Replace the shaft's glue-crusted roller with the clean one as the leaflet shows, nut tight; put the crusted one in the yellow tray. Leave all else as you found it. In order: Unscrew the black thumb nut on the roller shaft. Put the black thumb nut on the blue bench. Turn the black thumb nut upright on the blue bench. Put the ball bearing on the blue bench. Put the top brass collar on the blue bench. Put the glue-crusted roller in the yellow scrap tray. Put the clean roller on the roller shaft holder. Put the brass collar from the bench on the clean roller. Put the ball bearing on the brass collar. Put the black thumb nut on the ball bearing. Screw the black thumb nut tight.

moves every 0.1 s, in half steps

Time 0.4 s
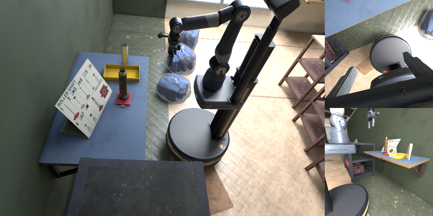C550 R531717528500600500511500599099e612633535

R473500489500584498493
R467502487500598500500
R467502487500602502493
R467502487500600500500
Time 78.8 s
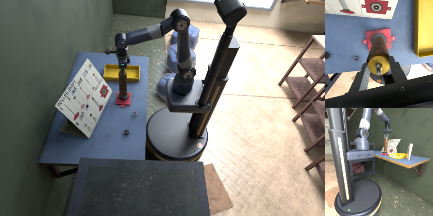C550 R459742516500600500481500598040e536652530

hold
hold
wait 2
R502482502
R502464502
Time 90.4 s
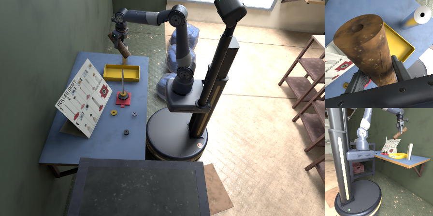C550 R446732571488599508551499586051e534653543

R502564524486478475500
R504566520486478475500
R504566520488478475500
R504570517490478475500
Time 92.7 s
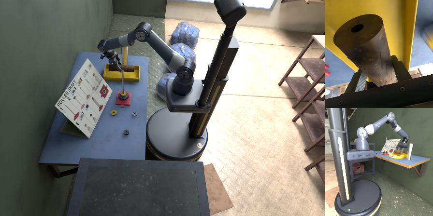C550 R449789578550586503494500600051e487692557

R502492500
hold
R500498500
R500510500
R502524500
R502536500
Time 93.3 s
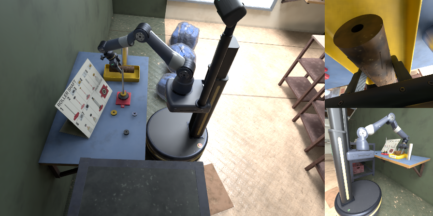C550 R449791579550587503494500600051e486693557

R502536498
R500526498
R500514500
R500506500
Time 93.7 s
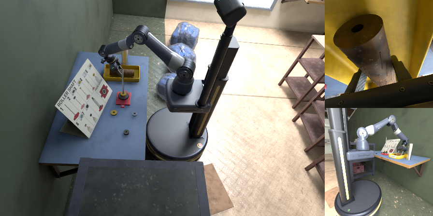C550 R449800578550587503494500600051e484698558

R502500500
R502500500
R502506500500500500517
hold
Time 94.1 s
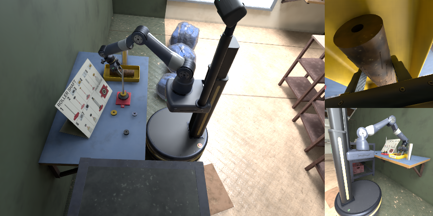C550 R449800579550586503494500600051e484698558

hold
hold
hold
hold
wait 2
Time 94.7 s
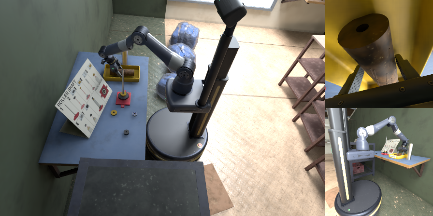C550 R449801579550586503494500600068e483699558

R502482498500502504500
R500462498499504508505
R498434500501508514500
R498410500500510518509
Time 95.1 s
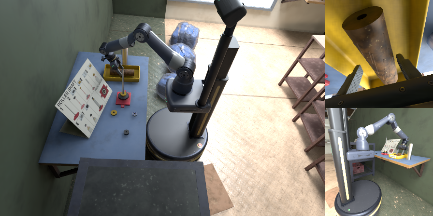C550 R449793578545589501498500600073e488691558

R498396500500512520500
R496392500500514520504
R494392499500514522500
R496398502502516524500
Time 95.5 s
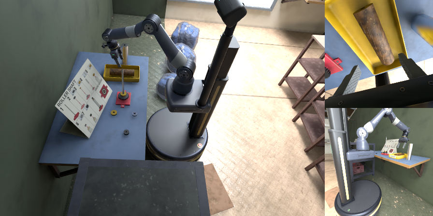C550 R447770578530595498507500600081e501675556

R500410518503520526500
R503428534503524526504
R507448551504528522500
R508464561506528521500
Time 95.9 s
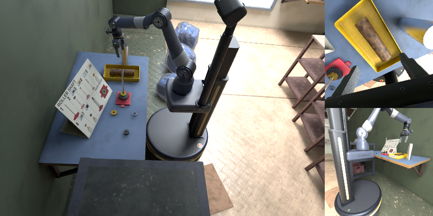C550 R448754585510599497525500597085e514665556

R511476571508528521500
R513484578508530521500
R514490582508530519500
R514494580508528517500
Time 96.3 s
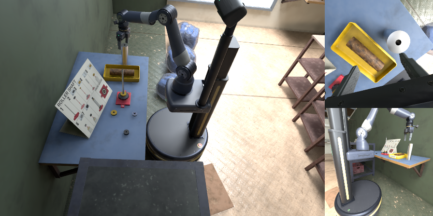C550 R450750602495600502546500589085e521662560

R514496566509522513500
R510498545507516509500
R506498523
R501498506
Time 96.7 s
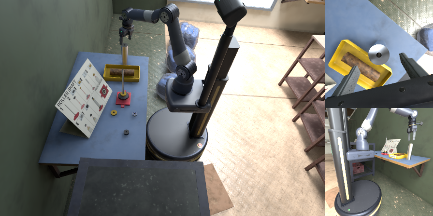C550 R452750613489599508557500582085e523661562

hold
hold
hold
hold
R500510500
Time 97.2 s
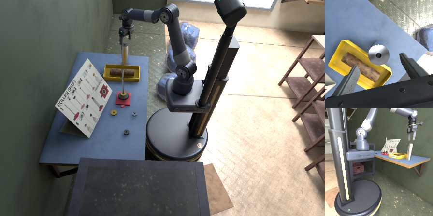C550 R452750613489599508557500582085e523662562

R500522502500502500493
R498538504
R495550506500500500490
R495556506
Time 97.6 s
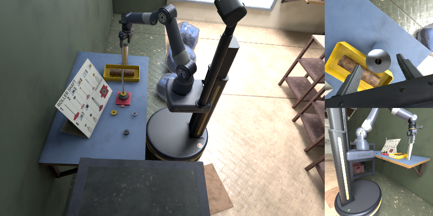C550 R451759614489599508557500582074e520664565

R496552504
R496540502
R498526502
R500512502
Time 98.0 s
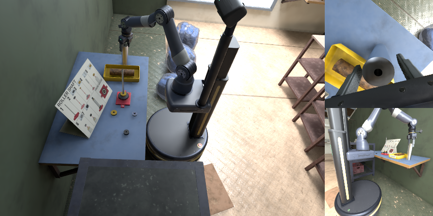C550 R450767614489599508557500582074e517667567

R502502500500500500497
R502498498500500500497
R500498498500500500460
R500500500500500500460
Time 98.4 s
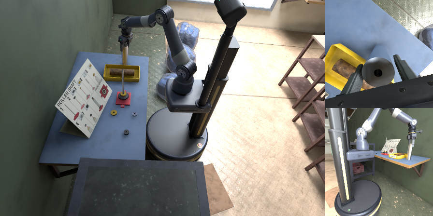C550 R450767614489599508557500582057e516667567

R502500500500500500460
R502498500500500500460
R502498500500500500490
R502498500500500500490
R502498500500500500490
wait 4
R502482500
